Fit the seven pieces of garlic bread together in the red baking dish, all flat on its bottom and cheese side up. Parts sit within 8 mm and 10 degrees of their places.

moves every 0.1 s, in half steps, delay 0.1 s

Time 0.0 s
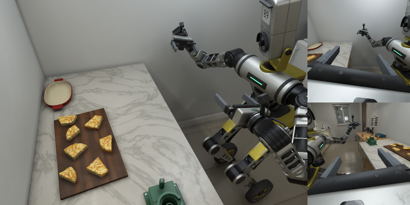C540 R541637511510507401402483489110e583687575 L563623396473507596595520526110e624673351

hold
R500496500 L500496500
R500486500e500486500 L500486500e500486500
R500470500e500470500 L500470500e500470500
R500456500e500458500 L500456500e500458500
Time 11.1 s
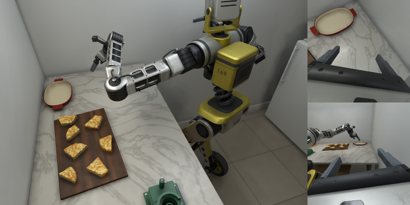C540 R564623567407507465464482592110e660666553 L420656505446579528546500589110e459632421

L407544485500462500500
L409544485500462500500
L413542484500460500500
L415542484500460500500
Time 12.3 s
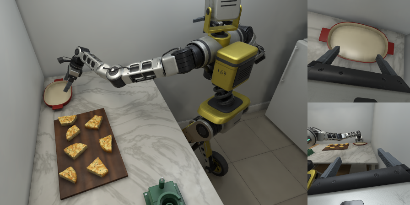C540 R564623567407507465464482592110e659666553 L372681497444581484472500596110e455639456

hold
hold
L498512502
L494528499502500496500e501498510
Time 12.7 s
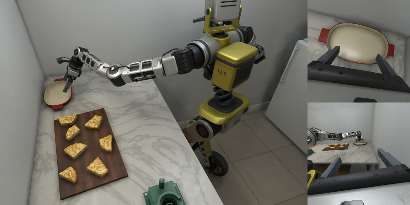C540 R564623567407507465464483592110e660666553 L372681496444581483471500596110e455639457

L494546499503500492500e500496518
L496552502503500490500
L511538507
L527516509
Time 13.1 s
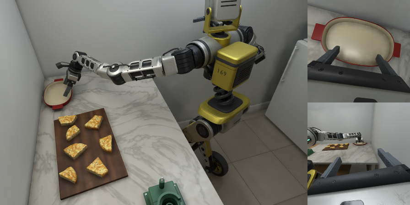C540 R564623567407507465464482592110e660666553 L371690496448584484471500596110e456639460

L543504509500506500500
L557502511500512498500
L571504516500514498500
L572504519500514498500
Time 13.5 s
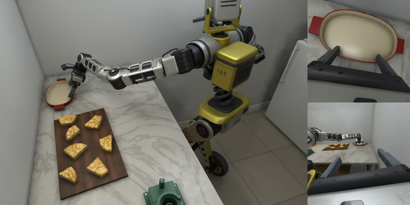C540 R564623567407507465464482592110e659666553 L378691498448584486475500597109e456642453

L569504516500514498500
L569504516500516498500
L571504516500516498500
L571504516500516498500
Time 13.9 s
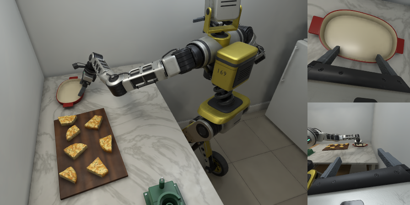C540 R564623567407507465464483592110e659666553 L392691501446584492485500599109e457643442

L571504516500516496500
L571504516500516496500
L571504516500516498500
L571504516500514498500
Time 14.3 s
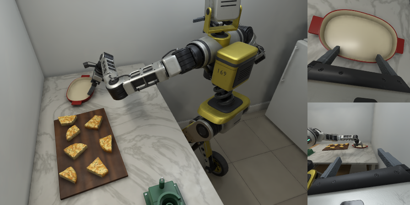C540 R564623567407507465464483592110e659666553 L406691504446584498496500600109e458643436

L573504517500514498500
L571504516500516498500
L571504516500518498500
L569504516500516498500
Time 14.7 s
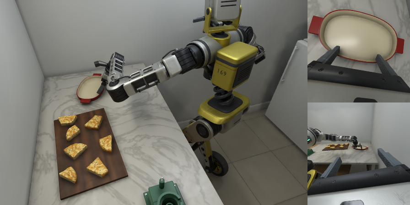C540 R564623567407507465464483592110e659666553 L421691507446584504506499600109e458644433

L559504513498512498500
L543504511498510498500
L525506507
L514506504500504498500
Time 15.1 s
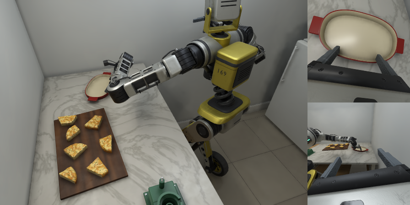C540 R564623567407507465464483592110e660666553 L431691509446584508514500599110e459644433

L506506503
hold
L506504503
L506492503
L506474499
L502446484500502498500
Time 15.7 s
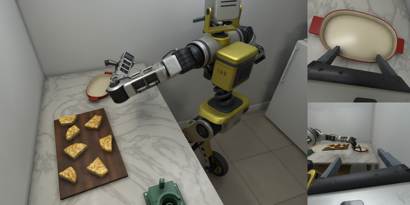C540 R564623567407507465464483592110e660666553 L433691510447584508515500599110e459644433

L495432461498504498500
L490450428496504496500
L489476404496506496500
L489494392496506496500
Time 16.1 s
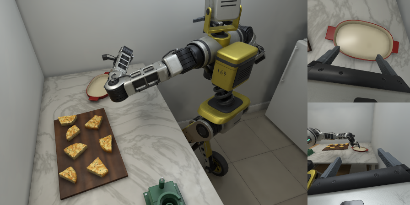C540 R564623567407507465464483592110e660666553 L432679502449585509518501598110e459636425

L489498392496506496500
L489500392496506496500
L489500390495506495500
L489500390495504495500
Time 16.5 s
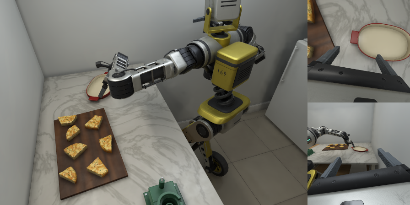C540 R564623567407507465464483592110e659666553 L430679479451587509522502597110e468615404

L489500390496504496500e570410456
L489498390496506496500
L489498390496506496500
L489500390495506495500
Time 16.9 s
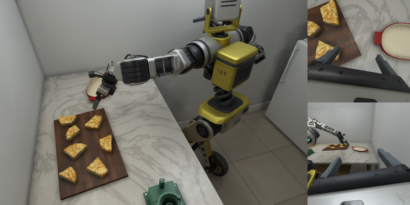C540 R564623567407507465464482592110e659666553 L428678455455589508526505596110e482595395

L487500390495504495500
L489500390495504495500
L489500390495506495500
L489500390495506495500
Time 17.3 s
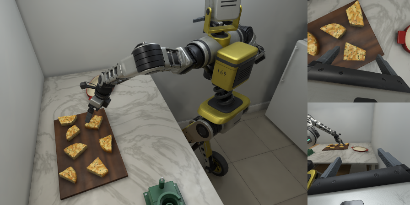C540 R564623567407507465464483592110e659666553 L425678432458590507530507595110e493584393

L489498390495506495500e533508478
L489500392495506495500e534526468
L489500390494506497500
L489500390494506497500
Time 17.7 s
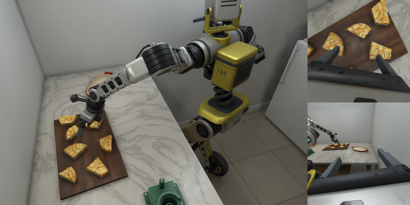C540 R564623567407507465464482592110e659666553 L423678408461592505534509594110e500585389

L489500390495506495500
L489500392495506495500
L489500392494506497500
L490500398494506497500
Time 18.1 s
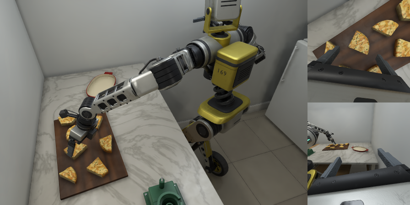C540 R564623567407507465464483592110e659666553 L420678385464593504538511592110e504593383

L493500407494506497500
L494500429496504498500
L495500453
L497500477498500500500
